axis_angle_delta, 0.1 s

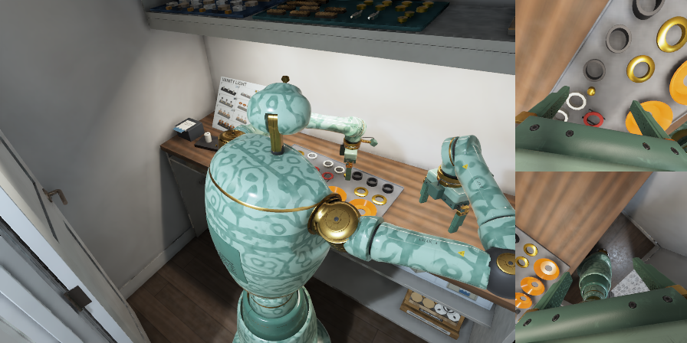R 370 -336 1087, -2 0 -100, -39 -92 1, 110. L 532 95 908, 0 0 -100, -81 -58 0, 110. Base. Camera -338 -549 1772, 42 66 -63, 79 -60 -10

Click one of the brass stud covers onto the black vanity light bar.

right position: 0.0 0.0 0.0
left position: 0.3 0.7 -0.1; rotation: 0.00 0.00 -1.00 9.0
base: 0.0 0.0 0.0
